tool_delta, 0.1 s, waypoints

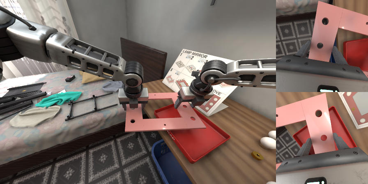R 228 316 328, -2 96 29, 100 0 5, 72. L -19 316 315, -2 96 30, 100 0 5, 73. Base. Head 6 36. Camera 1177, 0 58 81, 100 0 0

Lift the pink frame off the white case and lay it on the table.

R500501500500500500491 L500500499500499499491 B500500541 E500497
